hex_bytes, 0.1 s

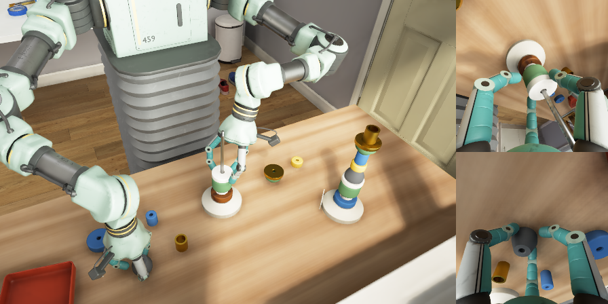R -196 710 387, 0 100 0, -59 0 81, 41, tips 0 -33 147, 19 11 144, -26 16 147. L 11 614 599, -24 93 -27, 35 -18 -92, 52, tips 0 40 146, 25 -15 145, -29 -18 146. Camera 724, 1 68 74, 100 -2 0

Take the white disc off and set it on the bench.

800800800800800800D018007CD80D8008008007D983381A7E08117D8800800800C5B8007E07F97EB80C7F980F80F7F8
